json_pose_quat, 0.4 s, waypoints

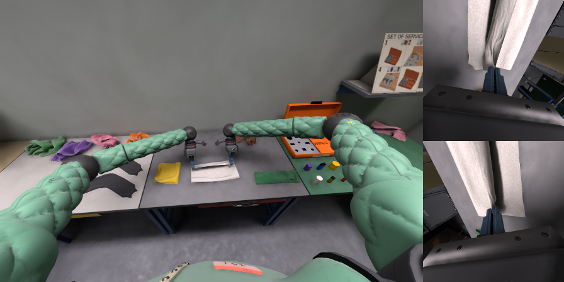R 688 -184 845, -51 -2 -86, 86 4 -52, 2. L 678 63 849, -52 -2 -85, -85 -4 52, 2. Base. Head -5 44. Camera 149 -8 1582, 71 -6 -70, -9 -100 0
{"right": {"position": [0.688, -0.184, 0.845], "rotation": [0.186, -0.667, -0.695, 0.192], "gripper": 0.002}, "left": {"position": [0.678, 0.063, 0.849], "rotation": [0.195, 0.696, -0.666, -0.186], "gripper": 0.002}, "base": [0.000, 0.000, 0.000], "head": [-0.087, 0.767]}

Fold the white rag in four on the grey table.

{"right": {"position": [0.714, -0.184, 0.828], "rotation": [0.201, -0.660, -0.692, 0.213], "gripper": 0.000}, "left": {"position": [0.703, 0.063, 0.829], "rotation": [0.217, 0.689, -0.660, -0.205], "gripper": 0.000}}
